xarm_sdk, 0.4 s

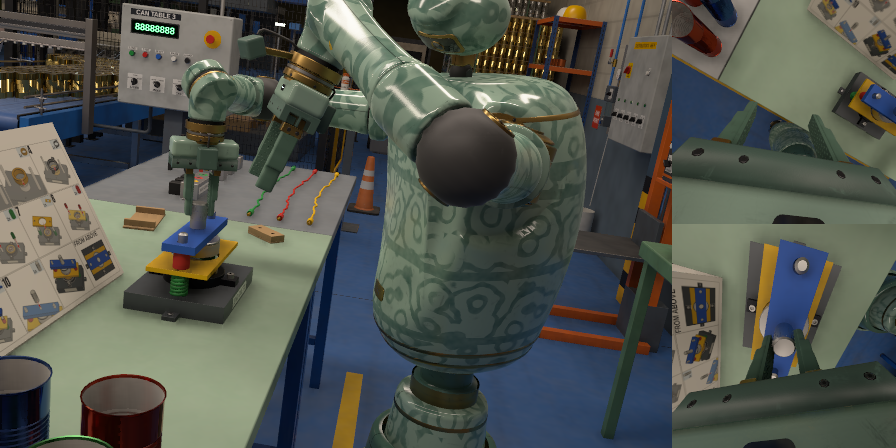R 475 -78 161, 0 0 -100, -98 -19 0, 27. L 398 262 300, 34 2 -94, 6 -100 0, 70. Base. Camera 466 1118 470, -19 -95 -25, -98 16 13
right.set_servo_cartesian([474.9, -78.2, 160.5, -180.0, -0.2, -79.0])
right.set_gripper_position(209)
left.set_servo_cartesian([397.9, 261.7, 299.8, 180.0, -19.9, 3.3])
left.set_gripper_position(540)
base.move(0.0, 0.0, 0.0)

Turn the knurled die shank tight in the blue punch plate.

right.set_servo_cartesian([475.4, -78.0, 160.2, -179.5, 0.1, -127.2])
right.set_gripper_position(9)
left.set_servo_cartesian([398.0, 261.8, 299.5, 180.0, -19.8, 3.3])
base.move(0.1, 0.1, 0.0)
